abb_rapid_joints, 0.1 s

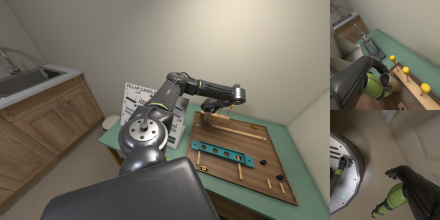R joints 20 28 -110 32 105 -21 24, 123 -332 437, -71 23 -67, 61 -28 -74, 96, tips 15 -12 123, 21 106 124, 4 106 125, -13 107 122, -28 104 102. L joints 84 60 -95 83 60 -106 155, 476 505 943, 20 14 -97, 61 -79 1, 33, tips 15 -21 124, 24 -68 125, 6 -71 125, -10 -40 61, -21 -40 55. Torso joints 449. Base. Head 73 42. Camera 47 81 1425, 22 71 -67, 96 -29 0
T_ROB_R: MoveAbsJ [20.2,28.2,-109.7,31.6,105.0,-21.4,23.7], vmax, fine, tool0;
T_ROB_R: g_MoveTo 96.0;
T_ROB_R: Set_thumb [15.0,-12.1,123.1];
T_ROB_R: Set_index [21.1,105.7,124.2];
T_ROB_R: Set_middle [4.0,106.4,125.3];
T_ROB_R: Set_ring [-12.5,106.7,121.6];
T_ROB_R: Set_little [-28.1,104.4,102.2];
T_ROB_L: MoveAbsJ [84.0,59.5,-95.4,82.8,60.1,-105.9,155.1], vmax, fine, tool0;
T_ROB_L: g_MoveTo 33.2;
T_ROB_L: Set_thumb [15.1,-20.9,123.9];
T_ROB_L: Set_index [23.6,-67.6,125.3];
T_ROB_L: Set_middle [6.3,-70.7,125.4];
T_ROB_L: Set_ring [-9.5,-40.2,60.8];
T_ROB_L: Set_little [-20.8,-40.2,54.9];
Set_torso [448.6];
Set_base [0.0,0.0,0.0];
Set_head [72.9,41.8];

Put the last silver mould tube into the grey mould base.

T_ROB_R: Set_thumb [14.9,-12.0,123.1];
T_ROB_R: Set_index [21.1,105.6,124.3];
T_ROB_R: Set_ring [-12.6,106.7,121.6];
T_ROB_L: MoveAbsJ [84.4,59.6,-95.2,83.0,60.2,-106.5,154.8], vmax, fine, tool0;
T_ROB_L: g_MoveTo 15.7;
T_ROB_L: Set_thumb [16.1,-34.9,120.9];
T_ROB_L: Set_index [23.2,-62.7,124.1];
T_ROB_L: Set_middle [6.3,-62.7,122.4];
T_ROB_L: Set_ring [-9.6,-40.2,58.6];
T_ROB_L: Set_little [-20.8,-40.2,52.9];
Set_base [-0.1,0.0,0.0];
